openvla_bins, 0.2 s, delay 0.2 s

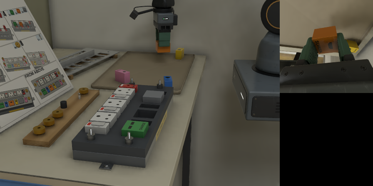R 80 -181 1329, 1 94 35, -12 -34 93, 44. Base. Camera 381, -1 -94 -35

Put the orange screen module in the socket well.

123 138 93 127 111 122 92 128 128 128
